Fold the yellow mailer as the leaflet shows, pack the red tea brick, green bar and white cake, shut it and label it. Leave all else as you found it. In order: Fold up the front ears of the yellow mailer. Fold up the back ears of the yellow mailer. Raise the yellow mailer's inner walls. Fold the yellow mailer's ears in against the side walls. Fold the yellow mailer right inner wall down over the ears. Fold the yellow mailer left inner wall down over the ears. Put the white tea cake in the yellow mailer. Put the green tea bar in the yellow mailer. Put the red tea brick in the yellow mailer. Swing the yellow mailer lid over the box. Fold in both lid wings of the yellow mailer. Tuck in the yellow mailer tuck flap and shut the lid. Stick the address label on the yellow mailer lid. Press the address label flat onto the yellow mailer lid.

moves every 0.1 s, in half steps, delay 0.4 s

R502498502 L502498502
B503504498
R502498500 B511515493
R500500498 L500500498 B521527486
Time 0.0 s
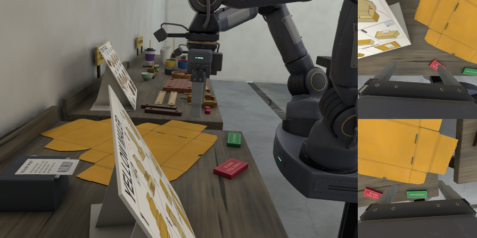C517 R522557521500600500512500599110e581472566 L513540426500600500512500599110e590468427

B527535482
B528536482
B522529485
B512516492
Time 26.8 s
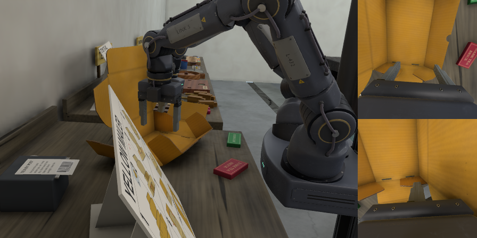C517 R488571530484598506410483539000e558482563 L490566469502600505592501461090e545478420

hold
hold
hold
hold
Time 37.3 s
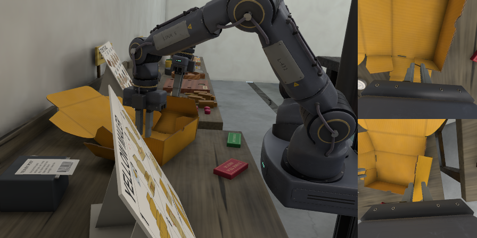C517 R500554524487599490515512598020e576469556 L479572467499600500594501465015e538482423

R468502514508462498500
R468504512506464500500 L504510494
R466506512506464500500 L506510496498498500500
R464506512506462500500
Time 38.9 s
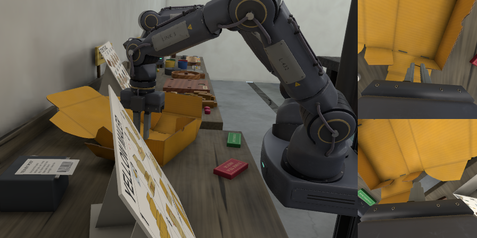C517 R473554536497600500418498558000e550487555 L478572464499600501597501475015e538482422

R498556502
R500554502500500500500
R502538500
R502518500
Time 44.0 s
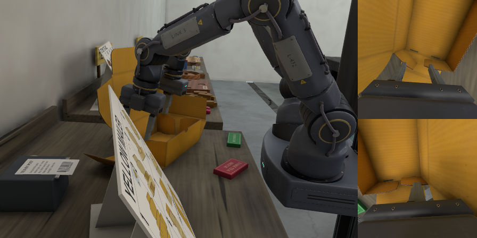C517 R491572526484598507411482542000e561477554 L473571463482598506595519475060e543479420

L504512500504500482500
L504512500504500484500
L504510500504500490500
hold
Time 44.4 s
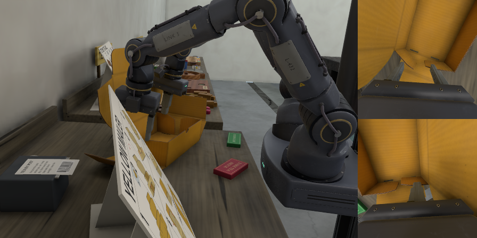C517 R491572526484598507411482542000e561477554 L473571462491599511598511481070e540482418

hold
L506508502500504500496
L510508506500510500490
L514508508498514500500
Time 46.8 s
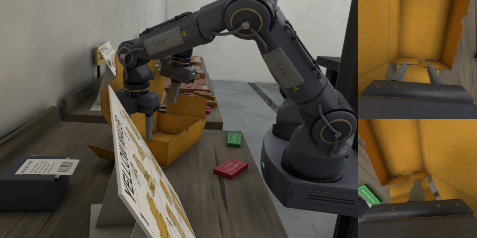C517 R498560525487599504416486552000e570472557 L476573466504599512592501461055e535486419

R538462516484534494500
R538462518486536494500
R536460516486534494500
R536460516486534494500
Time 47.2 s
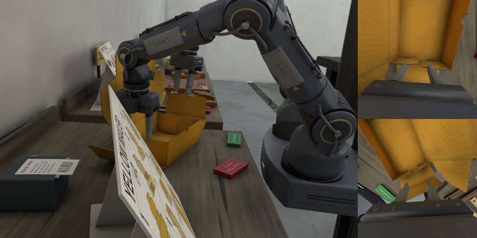C517 R506552528490600497431495572053e579468561 L476573466504599512592501461055e535486419

R536464518486534494500
R532476522486534494500
R524492526484536494500
R512516528484534494500
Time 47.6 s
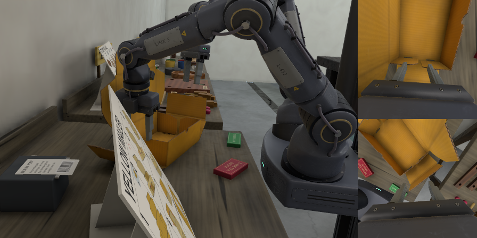C517 R514544532493599488452507587058e590466564 L476573466504599511592501461055e535486419

R504534528486534494500
R500544526486536494500
R498546524486534496500
R496546522486534496500
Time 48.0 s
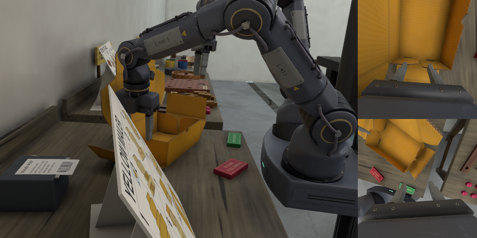C517 R520539537492598479476519595058e599465567 L476573466503599511592501461055e535486419

R496546522486536494500
R496546522486536494500
R496548522486532496500
R494550514488526496500
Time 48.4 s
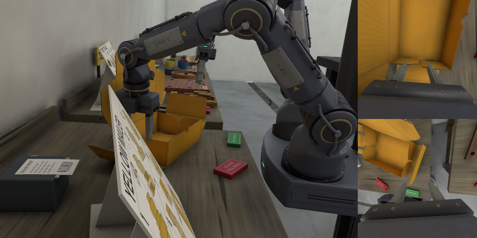C517 R520547542490595471502529596058e599465568 L476573466504599511592501461055e535486419

R494554504492522496500
R492556490494514498500
R492552482
R494536486
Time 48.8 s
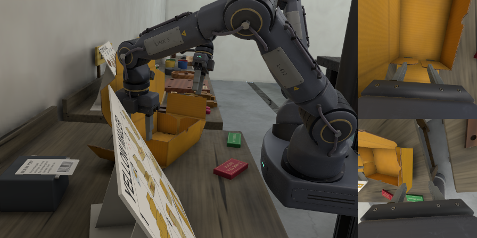C517 R519558547485592464527539588058e597467570 L476573466504599511592501461055e535486419

R498516492
R500506496 L506510498
hold
R502498500
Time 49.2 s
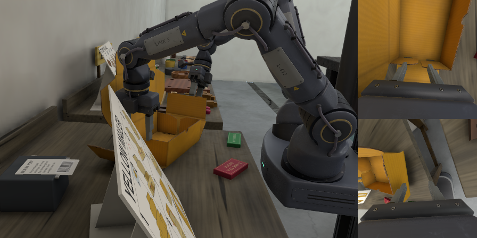C517 R517570546483591461537542582058e589469571 L476573466504599511592501461055e535486419

R502498500500502500500
hold
hold
R498500488494500504523
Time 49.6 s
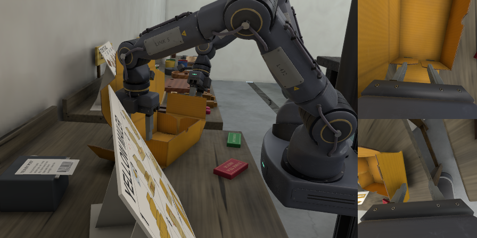C517 R516572545483591461537542583058e587469571 L476573466503599512592501461055e535486419

R494504478486500506533
R492506472484500508500
R490504468484500508500
R488506462484500508500
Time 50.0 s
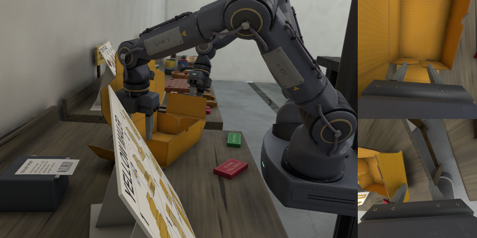C517 R516572545483591461538542582058e587469571 L476573466504599512592501461055e535486419

R484508460484500508500
R484510460486500506500
R484510462490500504489
R486508464492500504500
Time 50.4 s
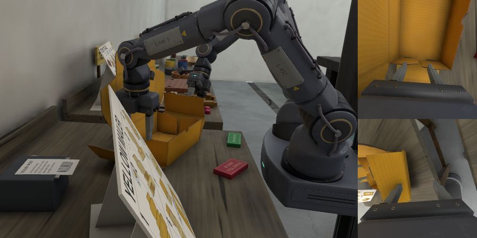C517 R514573540478585452536553577089e586471573 L476573466503599512592501461055e535486419

R488504470496500502473
R492500476
R494494482502500500467
R494490484504500498500
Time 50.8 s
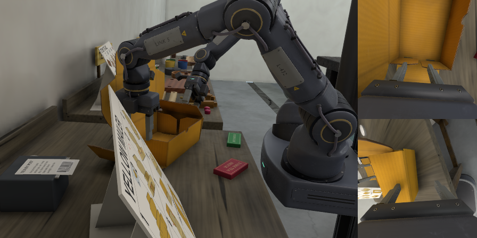C517 R511575532474578444533562571092e581474576 L476573466503599512592501461055e535486419

R494488482506500498492
R494490480508500496500
R492490478508500496496
R492494476510498494500
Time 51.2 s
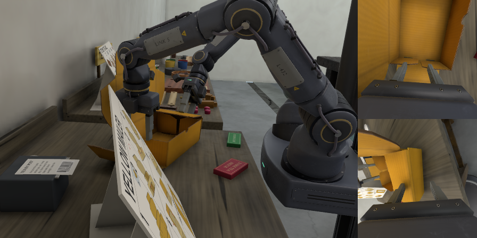C517 R508574526473577442532564569060e578475575 L476573466504599512592501461055e535486419

R490496476514498494500
R490498474514500494500
R492498476514500494500
R494500482510500496500
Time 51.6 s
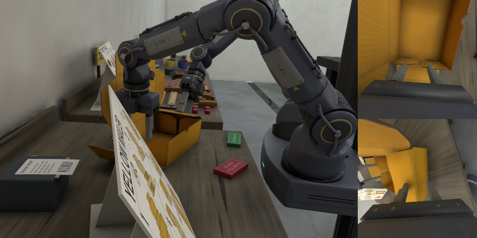C517 R506572522474579445534561572049e578473571 L476573466504599512592501461055e535486419

R498500490506500498500
hold
hold
R500504496514500494500
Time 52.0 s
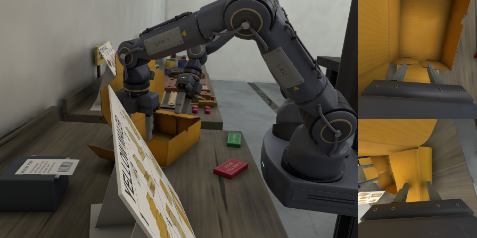C517 R504571517478585452536552577048e575472564 L476573466503599512592501461055e535486419

R500508496526500488492
R500510496534500488500
R500512496534500490500
R498516498534502496500
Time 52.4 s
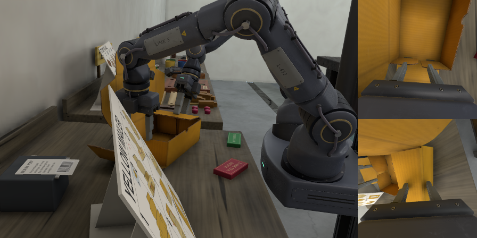C517 R504571516479587454536550579048e574471562 L476573466504599512592501461055e535486419

R496520500534502502500
R492524500530502508495
R490528502528504510500
R488532502524504514500
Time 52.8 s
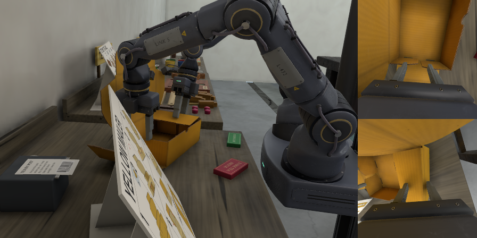C517 R504573516487596474540529587048e571470550 L476573466503599512592501461055e535486419

R488534504522502516495
R488534506518502518500
R486532506514502518500
R488532508510500518500
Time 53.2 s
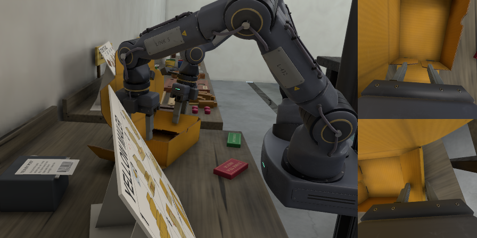C517 R503577517484599498541509591038e570470537 L476573466504599511592501461055e535486419

R490532508508500516487
R496522510504500510500
R500512508502500504490
R504508512502500500490
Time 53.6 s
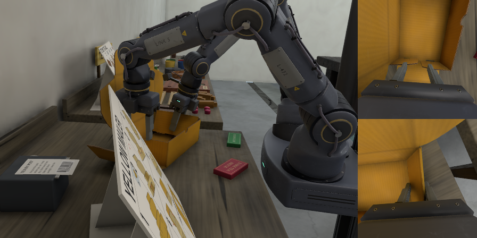C517 R500583518473596512542500591034e570472524 L476573466503599512592501461055e535486419

R506504514500502500490
R504504512500502500491
R504502510500502500493
R502502508502500500494
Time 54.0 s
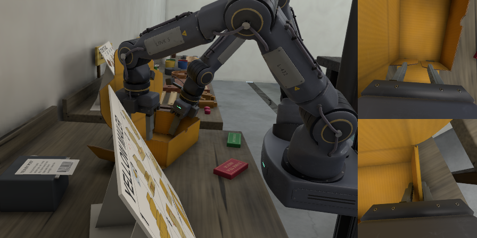C517 R499587520466593516542500591020e570473519 L476572466503599512592501461055e535486419

R502502506502500502494
R502500506502502502495
R502500506500502500495
hold
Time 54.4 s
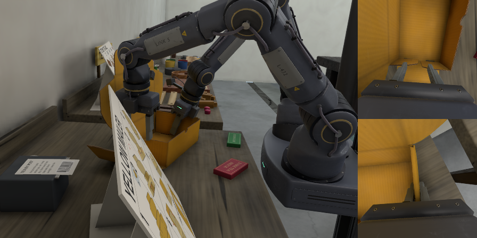C517 R500588521466593515542501591011e569473520 L476573466504599512592501461055e535486419

hold
R502500504
hold
hold
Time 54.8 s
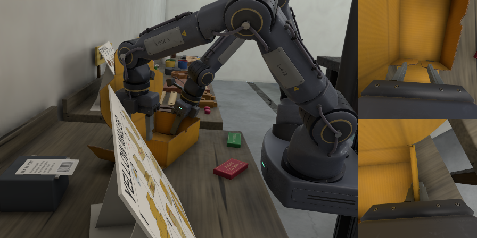C517 R500588522466593515541500591009e569473520 L476573466504599512592501461055e535486419

L504496494
L502484484496500500500
L494482462490500504500
R502500502500502502500 L484488444484502508500
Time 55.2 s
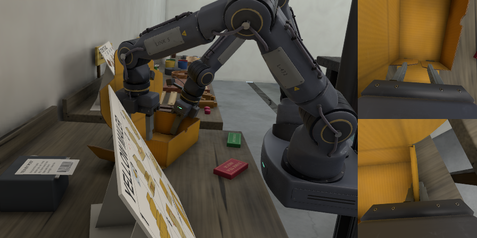C517 R500588522466593515541500591009e569473520 L476573466504599512592501461055e535486419

L484510446486502506500
L490530466490502504500
L500540494494500502500
L508536518498500502506
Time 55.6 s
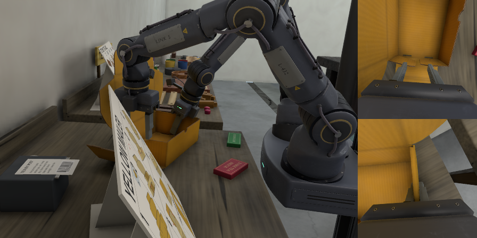C517 R500588522467593515542500591009e570473520 L475571462503600508592501460055e537485419

L520522542
L526508556500500500523
L528502560
L524500554500500500530
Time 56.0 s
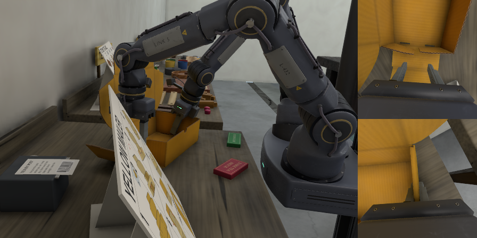C517 R500588522467593516542500591009e570473520 L473576455500600501591501460055e536486418

L522500550
L520498542500500500513
L520498538
L516498534
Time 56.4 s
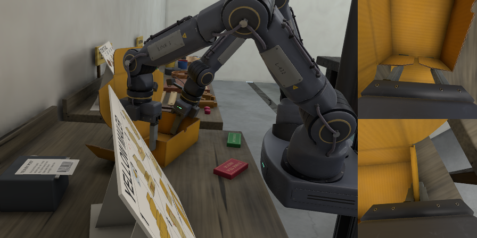C517 R500588522467593516542500591009e570473520 L477579464500600500591501459078e534486423

L510500522
L506500512
hold
hold
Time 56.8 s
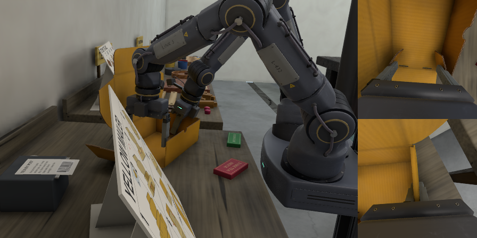C517 R500588522467593516542500591009e570473520 L481579473499600500591501459104e534485427

L502498500
hold
hold
hold
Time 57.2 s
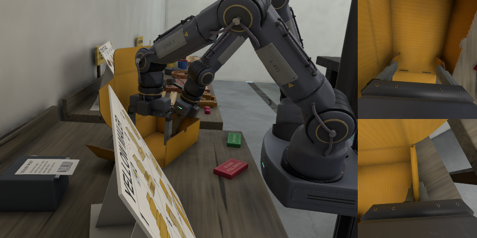C517 R500588522466593516542500591009e570473520 L482579476500600500591501459104e534485428

R502500504500498502500 L494492480500498502490
R502500508500496500500 L488486458500496502490
R504500512500494500500 L486474444500490500460
R504500512500492502500 L488464446500484500460
R506500512500492500500 L494454448500476498460
R506500514500492500500 L502450448502468496460
R504500514500490502500 L510460454502460496460
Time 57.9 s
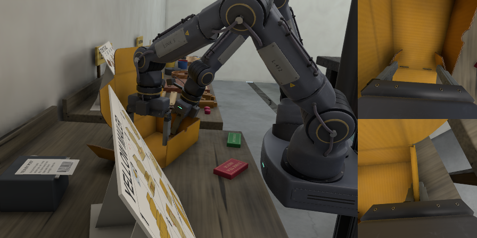C517 R500588523466593515541500591009e570473521 L481578472499600500592501461099e535484426

R504500514500490502500 L518472462502456494463
R504500514500490502500 L526482468504454492500
R504500514500490502500 L528486474506454492500
R504500516500488502500 L532488476506454490500
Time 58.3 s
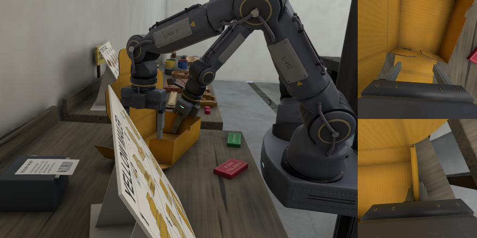C517 R501588525465593513535500594009e570472524 L479569461500600501597500477078e541481421

R504500516500488502500 L534490476506456490500
R506500516500488502500 L534494476506454492500
R506500514500488502500 L532496476506454492500
R504500514500490502500 L532500476506454490500
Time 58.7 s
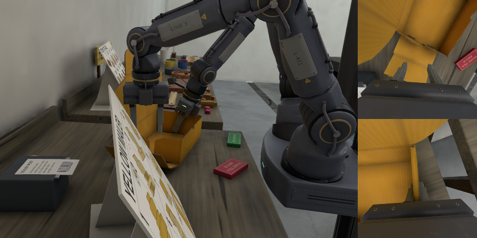C517 R501588528465593511528500596009e570471528 L484564453504600505599495510054e547477418

R502500514500490502500 L532504478508454492500
R504500514500490502500 L532508478508454492500
R504500512498490502500 L532508476508456492500
R504500512498490500500 L532508476506456492500
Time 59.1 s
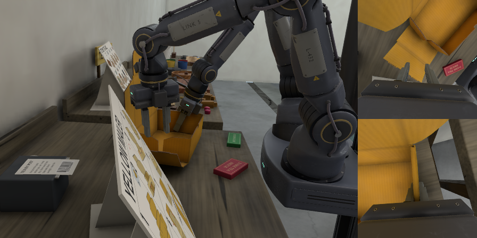C517 R502588531464593508520500598009e570470534 L490563448508599512589487543041e553474415

R504500510500490500500 L530508476506456492500
R504500510500492500500 L528508476508456492500
R504500508500492500500 L526508474508456492500
R504500508500494500500 L524508476508458492500
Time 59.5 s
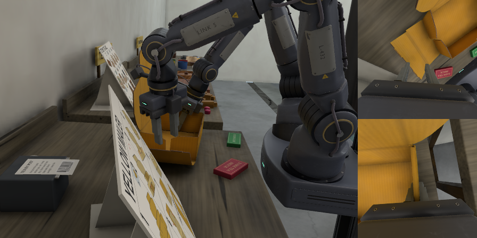C517 R503588533463593505513500599009e570470539 L497565443509597521569479569041e559472412

R502500508500494500500 L520508474508460492500
L510508470508462492500
L504510470508464494500
L502518478506470494500
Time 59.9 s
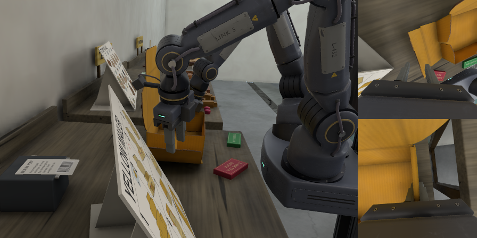C517 R503588535463593502506500600009e570470543 L502567437506596528542472586041e565470411

R502500500 L502528488504478496500
L502542506502488498500
L502548518
L502536516
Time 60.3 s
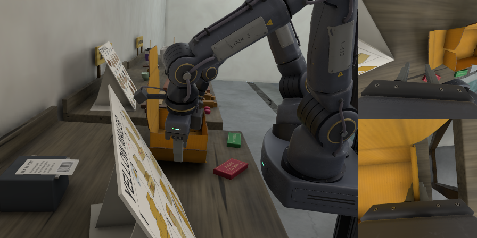C517 R503588536463593502503500600009e570470545 L505569431502593536514464592041e568470409

L502518510
hold
L502500502
hold
